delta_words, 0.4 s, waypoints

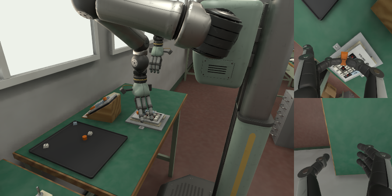R 76 307 1150, 1 100 0, -38 0 -92, 72, tips 0 -45 145, 23 44 147, 0 44 147, -23 44 147. L -20 407 736, 2 100 -9, -37 9 92, 8, tips 0 16 129, 23 -84 143, 0 -10 131, -23 -78 144. Base. Camera 479, 1 41 91, 100 -3 0

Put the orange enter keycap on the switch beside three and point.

R right 0t500500500i500500500m500500499r500501501 L right 75 down 11 away 50 cw 37 close 8t500495497i500495496m500507496r500500500 B500500500
